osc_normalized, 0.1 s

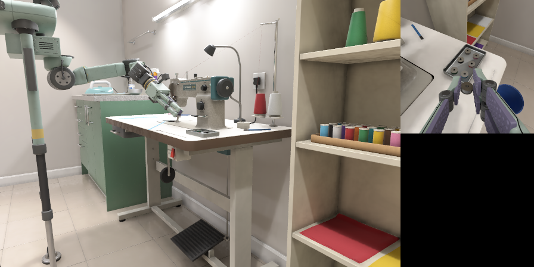R 588 -517 855, 38 -68 -63, -87 -50 1, 19. Base. Camera 91 -1484 923, 52 84 -15, 85 -53 -1

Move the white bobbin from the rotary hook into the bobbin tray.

[0.068, -0.115, -0.033, -0.001, 0.044, -0.061, 0.77, 0.000, 0.000, 0.000]
